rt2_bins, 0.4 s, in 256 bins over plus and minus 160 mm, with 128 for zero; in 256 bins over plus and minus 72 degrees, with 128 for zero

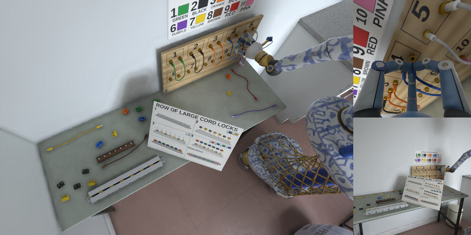R 629 400 290, 97 20 -16, -15 -3 -99, 6, tips 0 -10 132, 10 5 132, -10 6 132. Base. Camera -21 986 1016, 38 -16 -91, -29 -96 4

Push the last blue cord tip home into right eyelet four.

0 128 128 128 128 128 128 255 128 128 128 128 128 128 128 128 128 128 128 128
